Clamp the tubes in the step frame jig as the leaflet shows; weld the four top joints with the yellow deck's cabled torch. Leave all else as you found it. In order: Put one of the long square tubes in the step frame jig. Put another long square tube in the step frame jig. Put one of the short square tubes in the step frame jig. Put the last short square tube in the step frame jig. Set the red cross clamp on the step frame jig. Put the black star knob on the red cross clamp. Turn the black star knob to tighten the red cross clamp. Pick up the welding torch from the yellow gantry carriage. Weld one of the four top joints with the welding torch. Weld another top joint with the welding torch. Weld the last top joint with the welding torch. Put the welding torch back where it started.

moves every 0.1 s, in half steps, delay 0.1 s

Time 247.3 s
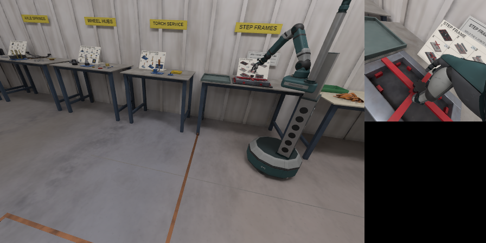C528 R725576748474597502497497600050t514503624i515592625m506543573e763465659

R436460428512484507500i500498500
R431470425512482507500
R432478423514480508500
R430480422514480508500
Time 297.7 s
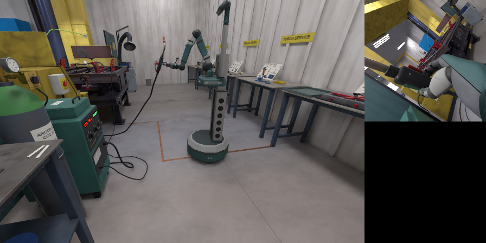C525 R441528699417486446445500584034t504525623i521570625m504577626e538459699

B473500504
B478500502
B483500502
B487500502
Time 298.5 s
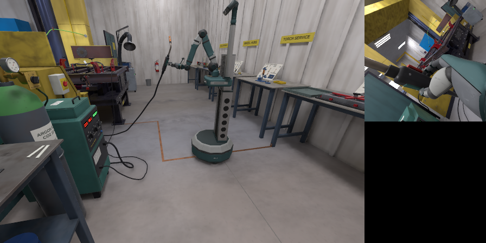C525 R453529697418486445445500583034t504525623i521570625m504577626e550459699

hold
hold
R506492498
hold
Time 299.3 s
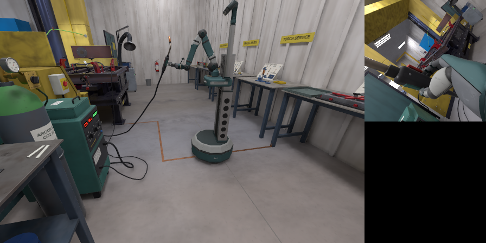C525 R452529697418486445445500583034t504525623i521570625m504577626e549459699

R504492499501500502500
R502492499505500504500
R497492499508502509500
R494492499510502512500
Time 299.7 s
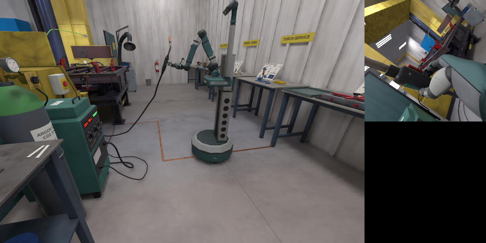C525 R451529697418486445445496583034t505525623i521570625m504577626e547460699

R493492500514502514500
R492492498515504516500t512527492
R492492498515504516500
R494492499514504514500
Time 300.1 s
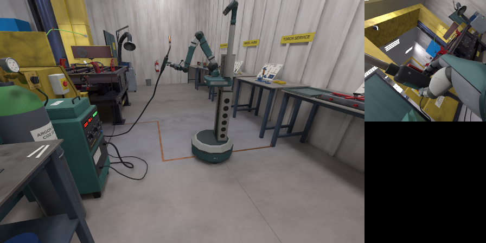C525 R449528696418483445448482583035t507524623i521571625m504576626e540464699

R497492499510504512500
R500492500508502509500t508528491
hold
hold
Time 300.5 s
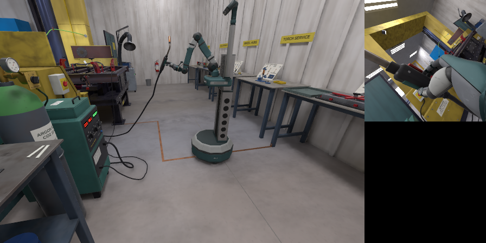C525 R447528696418481445450475583035t508523623i520571625m504575626e537466699

Rt506528491m501489497
hold
hold
B497500503
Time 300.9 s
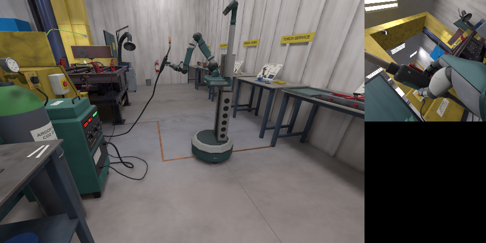C525 R448528696418481445450475583035t507524623i520571625m505575626e537466699

B493500509
B488500516
B483500523
R507490496t506528492 B478499530
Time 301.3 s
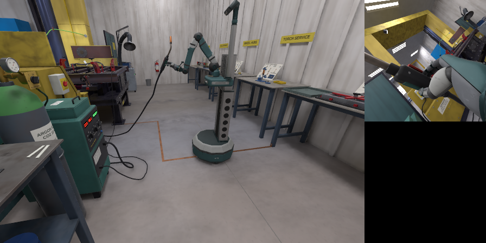C525 R452528691421481442447475581034t506524623i520570625m505575626e541466697

B474499537
R508490497t512528492m500488496 B470499542
B465498547
B461498554
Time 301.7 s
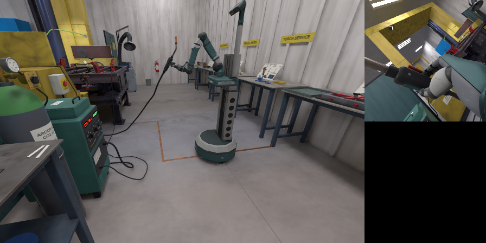C525 R466529674428482433437475574034t505524623i520570625m505576626e554466691

B457498559
B453497563
R506492498 B450497569
B447496572
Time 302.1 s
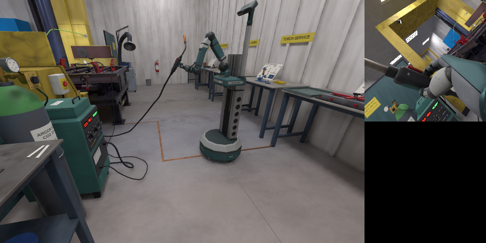C525 R495528649444482419423475559034t505524623i520570625m505576625e575466685

B444496576
R509490499 B442496579
B440495582
B438495585
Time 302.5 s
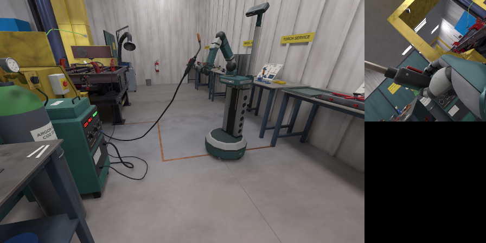C525 R528529631461482410413475542034t505524623i520570625m505575625e602466683

B436495585
B436495586
B436494588
B436494588
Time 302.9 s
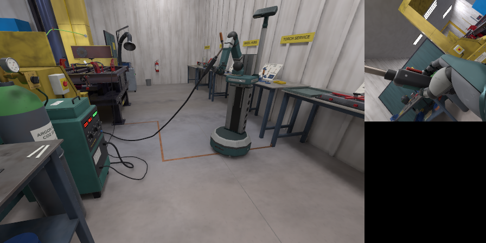C525 R580528619489482402405475516034t504524623i520570625m505575625e632466688

B436494586
B436494585
B437494585
B439495582
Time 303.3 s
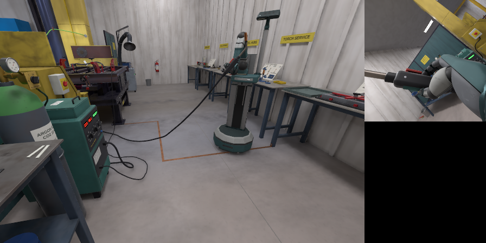C525 R621528620511482402403475494034t504524623i520570625m505575625e660466700

B441495579
B443495576
B446495573
B449496568
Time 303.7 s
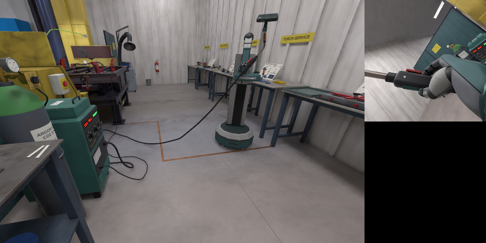C525 R662529630533482407407475472035t506523623i519570625m505575625e681466717

B452496564
B455496560
R507494496 B459497554
B463497546
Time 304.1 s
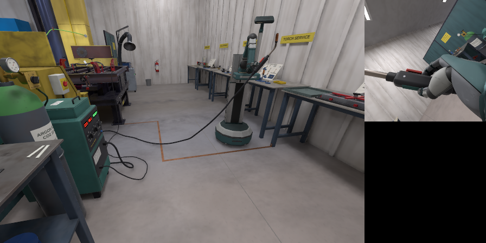C525 R693528645549482415414475455035t508523624i519570625m505574625e695466734

B467498541
B471498535
B476498528
R508492497 B481499521
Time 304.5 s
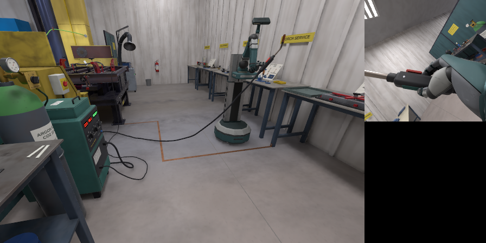C525 R712528659560482422420475445035t509522624i519570625m505574624e703466746

B486499515
R508492497 B491499510
B496499506
hold
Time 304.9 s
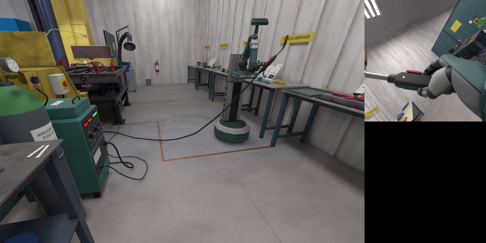C525 R714528663561482423421475443035t509522624i519570625m505574624e704466751

hold
hold
hold
hold
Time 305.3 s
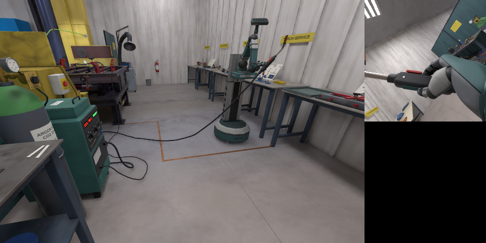C525 R714528662561482423422475443035t509522624i519570625m505574625e704466751

hold
hold
hold
R501494502500500500500 B500500500
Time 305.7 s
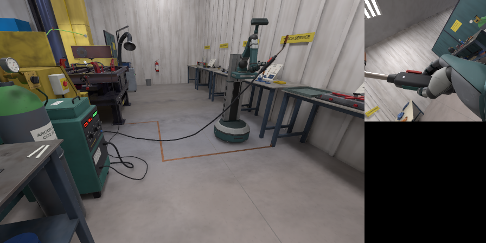C525 R715529662562482423422476443035t509522624i519570625m505574625e704466751

hold
R506492501
hold
hold
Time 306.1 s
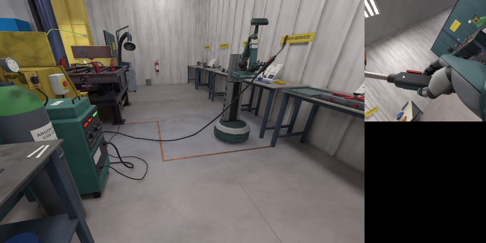C525 R714529663561482423421477443035t509522624i519570625m505574625e704465751

hold
hold
hold
hold
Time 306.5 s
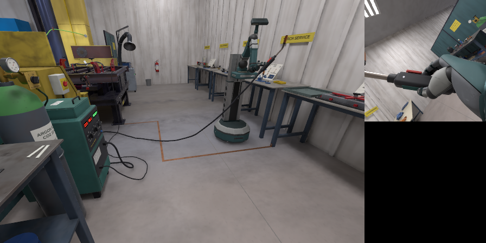C525 R714529663561482423421476443035t509522624i519570625m505574625e704465751

hold
hold
hold
hold
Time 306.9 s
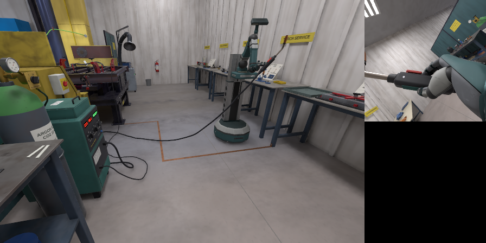C525 R714529663561482423421476443035t509522624i519570625m505574625e704465751

hold
hold
hold
hold
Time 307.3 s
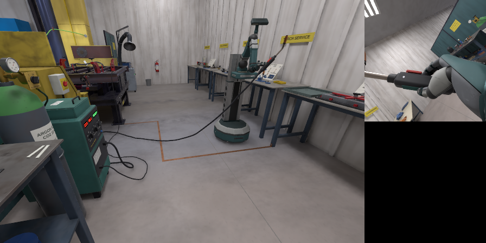C525 R714529663561482423421477443035t509522624i519570625m505574625e704465751

hold
hold
R532490501498494501500
R557488503500488500500
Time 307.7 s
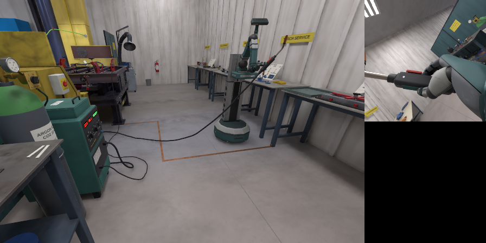C525 R715529663562483423422477442035t509523624i519571625m505574625e704465751

R584484507501482502500
R600482510501480502500
R610482511504476502500
R615482510504476502500
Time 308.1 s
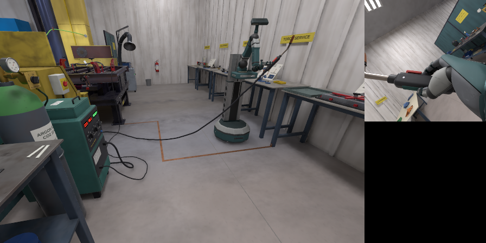C525 R735527665573486433431479430035t509523624i519570625m505574625e710463755

R616480512504476502500
R617482514504476502500
R619482513502476503500
R619482513502476503500
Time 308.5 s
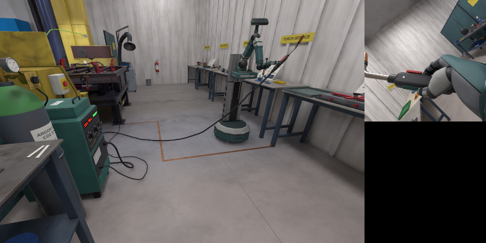C525 R754526667581489443442482421035t510522624i519571625m505574625e715462759

R617482514502476503500
R617482514502478503500
R615482515502478503500
R615484518504478502500
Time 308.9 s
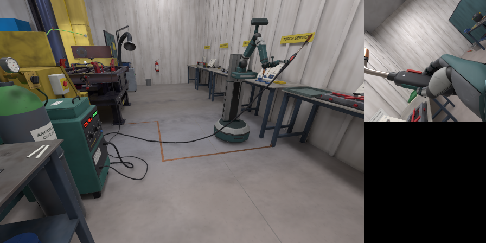C525 R776524669589493455455484412035t511522624i519571625m505573625e720462762

R613484519504478502500
R611484520502480503500
R610484521502480503500
R608484522503482505500
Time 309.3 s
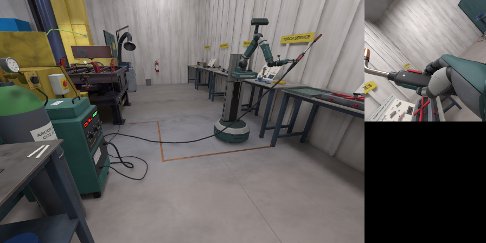C525 R797523673594496467467488406035t512522624i519571625m505573625e726463763

R605484522503482505500
R602486524502484503500
R602486524502484503500
R602486524502484503500
